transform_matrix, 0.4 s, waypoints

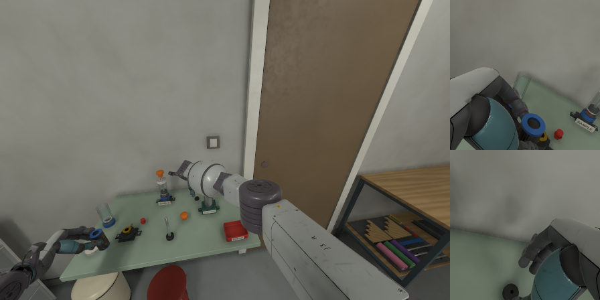R 898 220 76, -1 2 -100, 97 -24 -1, 47, tips 21 24 153, 33 92 154, 9 92 154. L 514 524 153, 63 -44 -64, -58 -81 -1, 28, tips 21 -31 153, 30 -82 154, 6 -78 154. Camera 152 5 707, 91 4 -42, 4 -100 0
right matrix: 0.240 0.971 -0.007 0.898 0.971 -0.240 0.023 0.220 0.021 -0.012 -1.000 0.076; gripper: 0.047; thumb: 0.021 0.024 0.153; index: 0.033 0.092 0.154; middle: 0.009 0.092 0.154
left matrix: 0.512 -0.581 0.632 0.514 -0.376 -0.814 -0.443 0.524 0.772 -0.010 -0.635 0.153; gripper: 0.028; thumb: 0.021 -0.031 0.153; index: 0.030 -0.082 0.154; middle: 0.006 -0.078 0.154

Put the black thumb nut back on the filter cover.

right matrix: 0.237 0.971 0.001 0.898 0.971 -0.237 0.011 0.218 0.011 -0.002 -1.000 0.066; gripper: 0.041; thumb: 0.021 0.030 0.152; index: 0.033 0.089 0.154; middle: 0.009 0.089 0.154
left matrix: 0.512 -0.584 0.630 0.515 -0.376 -0.812 -0.446 0.523 0.772 -0.009 -0.635 0.155; gripper: 0.014; thumb: 0.022 -0.046 0.150; index: 0.030 -0.072 0.151; middle: 0.006 -0.073 0.153
